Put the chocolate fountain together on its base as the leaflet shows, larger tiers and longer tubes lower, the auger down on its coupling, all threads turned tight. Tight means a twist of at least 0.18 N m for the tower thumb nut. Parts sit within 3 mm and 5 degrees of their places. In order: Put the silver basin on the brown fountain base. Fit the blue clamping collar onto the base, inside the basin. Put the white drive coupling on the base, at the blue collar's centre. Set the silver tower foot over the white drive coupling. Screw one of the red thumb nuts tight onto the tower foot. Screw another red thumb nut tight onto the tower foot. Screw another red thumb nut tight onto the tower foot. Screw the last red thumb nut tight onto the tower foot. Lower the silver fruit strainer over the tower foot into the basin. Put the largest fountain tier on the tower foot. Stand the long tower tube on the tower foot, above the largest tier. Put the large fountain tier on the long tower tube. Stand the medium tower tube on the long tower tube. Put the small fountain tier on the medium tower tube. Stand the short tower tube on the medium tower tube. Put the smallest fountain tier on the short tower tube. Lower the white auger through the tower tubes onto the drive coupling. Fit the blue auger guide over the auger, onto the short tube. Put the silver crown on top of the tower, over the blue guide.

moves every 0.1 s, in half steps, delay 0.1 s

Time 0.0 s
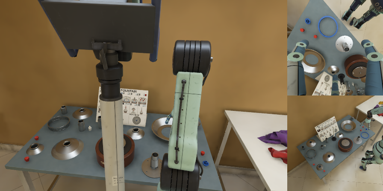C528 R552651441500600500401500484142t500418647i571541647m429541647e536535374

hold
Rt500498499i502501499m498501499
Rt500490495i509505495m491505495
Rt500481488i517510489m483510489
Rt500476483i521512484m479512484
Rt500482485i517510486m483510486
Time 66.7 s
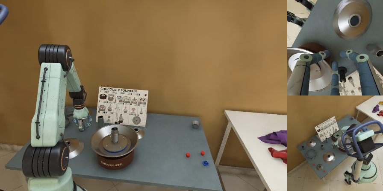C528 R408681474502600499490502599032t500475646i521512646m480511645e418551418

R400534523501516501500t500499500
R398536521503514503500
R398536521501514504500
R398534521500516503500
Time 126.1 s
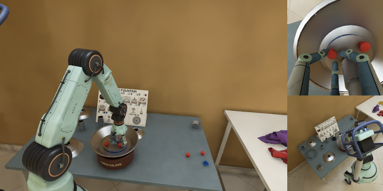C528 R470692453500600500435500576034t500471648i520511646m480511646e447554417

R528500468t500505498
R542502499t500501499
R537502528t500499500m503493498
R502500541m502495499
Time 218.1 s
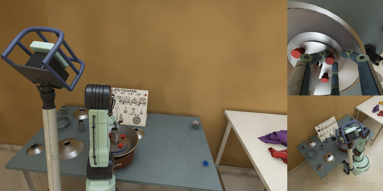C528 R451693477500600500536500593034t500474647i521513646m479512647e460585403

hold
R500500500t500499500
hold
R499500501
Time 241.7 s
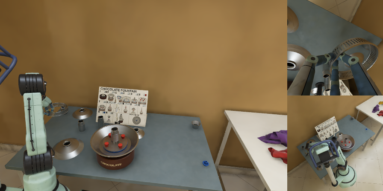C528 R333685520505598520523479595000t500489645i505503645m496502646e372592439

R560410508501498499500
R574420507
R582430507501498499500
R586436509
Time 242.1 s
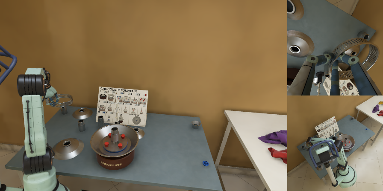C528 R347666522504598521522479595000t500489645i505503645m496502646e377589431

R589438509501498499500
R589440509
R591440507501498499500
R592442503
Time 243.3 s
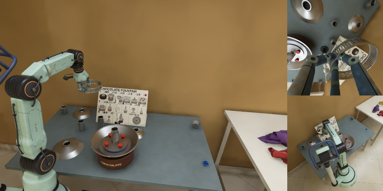C528 R408633515503597525517475595000t500489645i505503645m496502646e376586419

R593478448500498497500
R587486439500496497500
R584492431
R578498428501498499500
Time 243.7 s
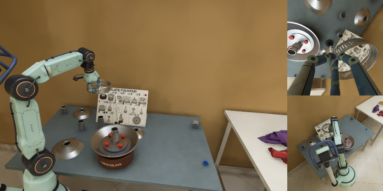C528 R427628503503597526514474596000t500489645i505503645m496503646e373586420

R575504423501498499500
R570508417500498497500
R564516414500498497500
R557524410500498500500
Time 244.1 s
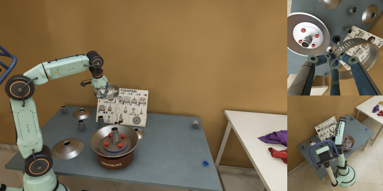C528 R443629486503596528512472595000t500489645i505503645m496503646e370587422

R551534407500498500500
R541540409499496499500
R531544408499496499500
R528550405500498500500
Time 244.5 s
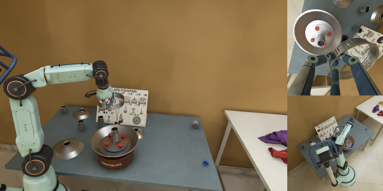C528 R454636466502596529509471595000t500489645i505503645m496503646e369587425

R524558412500498500500
R523570416500498500500
R516584435
R511596455
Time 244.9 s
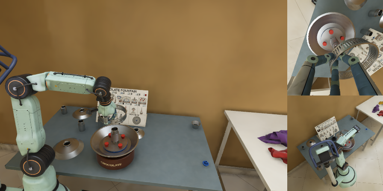C528 R459649448502595530507469595000t500489645i505503645m496503646e370588427

R504602476
R500606492499500499500
R499600499
R500588500
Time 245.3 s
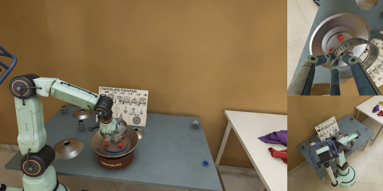C528 R460672443502595530507470595000t500489645i505503645m496503646e374588427

R500562500
R499540501500500500500
R499518501
hold
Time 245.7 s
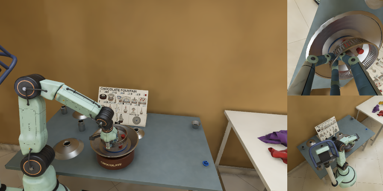C528 R460684444502595530507470595000t500489645i505503645m496503646e379588427

hold
hold
R500500500
R500504500
R501508501
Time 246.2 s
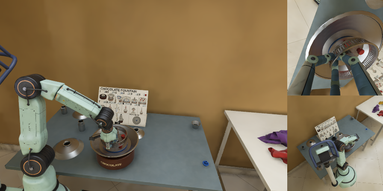C528 R460684444502595530507470595000t500489645i505503645m496503646e380588427

R503510500
R503510500499500499500
R501510501
R500510503
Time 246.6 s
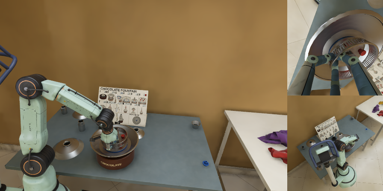C528 R461686444502596529507471595000t500489645i505503645m496503646e381588428

R501512501
R501512501
R501510501
R501508501
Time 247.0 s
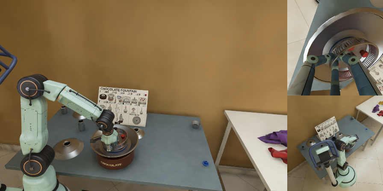C528 R461689444503596529507471596000t500489645i505503645m496503646e382588428

R501510501499500499500
R500512500
R500510500
R500510500
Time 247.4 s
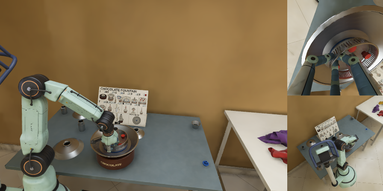C528 R461691444503596528507472596000t500489645i505503645m496503646e383588428

R500510500
R500510500
R500510500
R500510500
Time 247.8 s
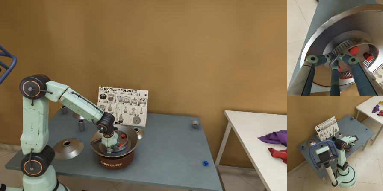C528 R461694444503596528507472596000t500489645i505503645m496503646e385588428

R500512500
R500512500
R500510500
R500500500
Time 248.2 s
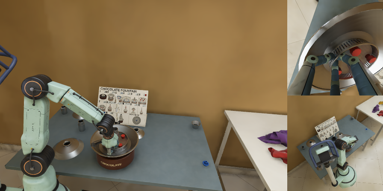C528 R461696444503596528507472596000t500489645i505503645m496503646e386588428

hold
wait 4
Rt500522486i472484475m528484474
Rt500514492i482490485m518490485
Rt500502499i499500497m501500497
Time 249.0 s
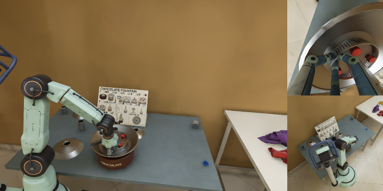C528 R461696444503596528507472596000t500489645i505503645m496503646e386588428

Rt500494502i509505501m490505501
Rt500493502i510505502m490505501
Rt500494502
Rt500498501i504502501
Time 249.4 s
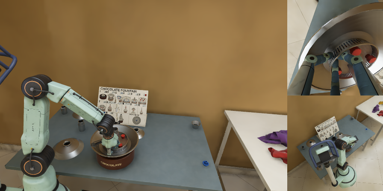C528 R461696444503596528507472596012t500484646i511507646m489506646e386588428

hold
Rt500501499
hold
hold
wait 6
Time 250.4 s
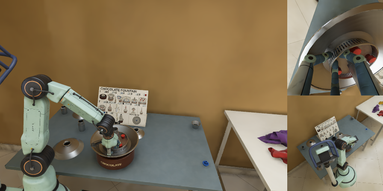C528 R461696444503596528507472596019t500483646i515509647m485509647e386588428

hold
hold
hold
hold
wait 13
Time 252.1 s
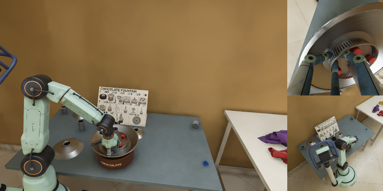C528 R461696444503596528507472596019t500483646i515509647m485509647e386588428

hold
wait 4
R500488506t500494500i505503500m495503500
R499474510497502500500t500482500i515509500m485509500
R497458517490506499500t500478500i519511500m481511500
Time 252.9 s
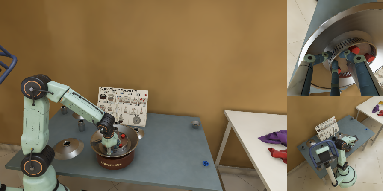C528 R461694445503596528507472596025t500480646i517510647m483510647e385588428

R497446523482512496500
R496432527476516496500
R495422531474516495500
R491422535473518493500
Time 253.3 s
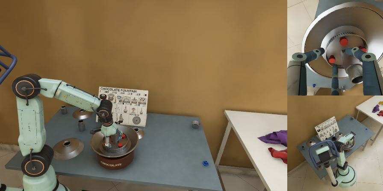C528 R460681449507599513515486598063t500460646i534520647m466520647e377588427

R482428538472520495500
R467446540472522492500
R454468539474522489500
R440490539477524486500
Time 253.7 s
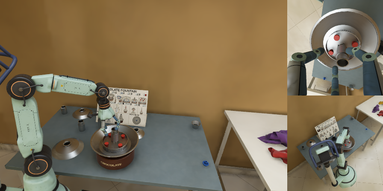C528 R455668457514599490529505595065t500460646i535520647m465520647e372587424

R431508536477524486500
R428518534481520488500
R426522534484516490500
R423526531489514495500
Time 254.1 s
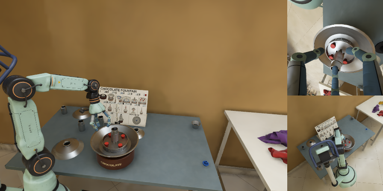C528 R440669464522594472545516588065t500460646i535520647m465520647e371586419

R423532528491510497500
R423538522496504501500
R424542518502496507500
R427546515509488514500
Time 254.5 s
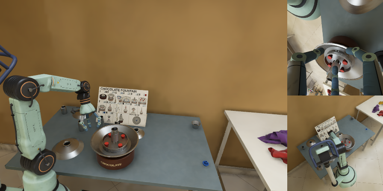C528 R423676470523591466549520585065t500460646i535520647m465520647e374586418

R428548511513484518500
R427550510516480521500
R429550510516480521500
R429550510516482518500
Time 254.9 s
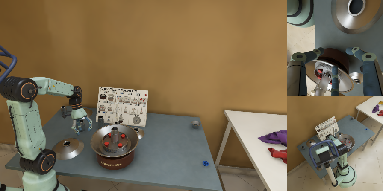C528 R408686472516596476536517592065t500460646i535520647m465520647e375586414

R429552510517482517500
R429552510517480517500
R429552510517480517500
R431548511516480515500
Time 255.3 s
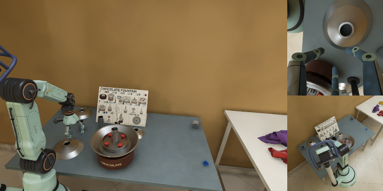C528 R392697475508599489520509597065t500460646i535520647m465520647e376585411

R435544509517482514500
R452534506514488511500
R472522503509492508500
R484512502
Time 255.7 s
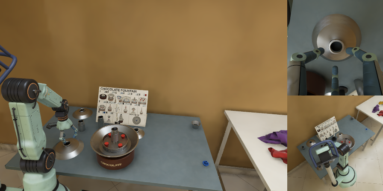C528 R380706476501600499508501600065t500460646i535520647m465520647e378585411

hold
hold
hold
R499508499
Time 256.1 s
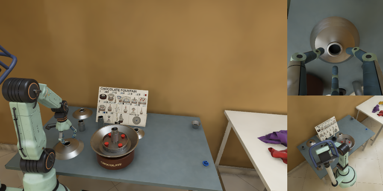C528 R379707477500600500507500600065t500460646i535520647m465520647e379585412

R497520497
R494534497
R496542499t500505500i495497500m505497500
R499536499
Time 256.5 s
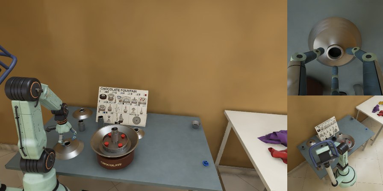C528 R378712476500600500508500600064t500460646i535520647m465520647e379586415

R499526499i495497500
R500512500t500504500i495497500m505497500
Rt500504500i495497500m501500500
R500504500500498500500t500499500
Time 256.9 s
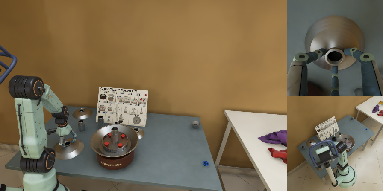C528 R378716476500600500508500600054t500465647i531517647m469517647e379586420

Rt500499500i494497500
Ri494497499
Ri494497499m501500500
hold
Ri494497499
hold
R501502499
hold
Ri497498499
Rt500511497i486492495m514492496
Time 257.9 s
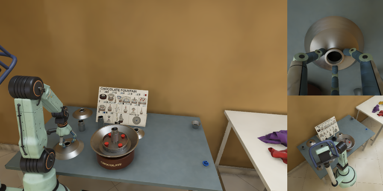C528 R378716476500600501507499600054t500464647i528516647m469518647e379586420

Rt500521493i474485488m526485489
Rt500528489i465480480m535480481
Rt500527489
Rm533481482
R501500499i467481481
R501488499
R500472500
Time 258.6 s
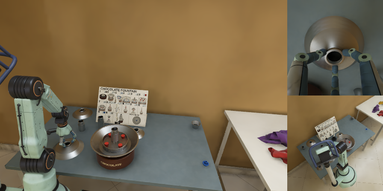C528 R378716476500600500507500600049t500467646i526515646m471517646e379586420

R503442503
R507414504
R516400510
R527396518
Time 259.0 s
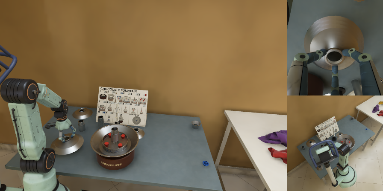C528 R379702476500600501507499600049t500467646i526515646m471517646e379585410

R540400528
R553406535
R563418542
R570428546
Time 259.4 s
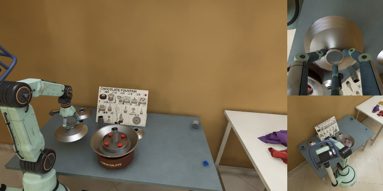C528 R388681483499600501507499600049t500467646i526515646m471517646e375585403

R574432547
R577432547
R578434543
R581436537
